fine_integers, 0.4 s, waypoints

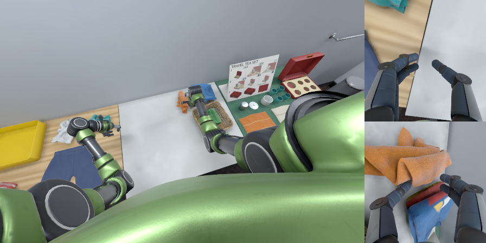R 662 -228 842, 67 4 -74, 74 5 67, 59, tips 0 -39 146, 12 37 146, -12 38 147. L 504 337 908, 14 0 -99, 18 -98 3, 26, tips 0 22 146, 12 -21 147, -12 -21 147. Base. Camera 93 -16 1682, 42 -12 -90, -27 -96 0
66248,-22786,84181,17438,18584,7066,5909,0,-3870,14564,1151,3743,14643,-1151,3757,14667,50380,33665,90757,31070,2907,2213,2592,0,2208,14591,1152,-2131,14669,-1152,-2057,14654,0,0,0

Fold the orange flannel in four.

68844,-22580,84422,17443,18587,7060,5973,0,-3939,14549,1151,3761,14625,-1152,3739,14654,50378,33650,90763,31061,2907,2208,2607,0,2181,14584,1151,-2146,14677,-1152,-2069,14649,-4,11,3
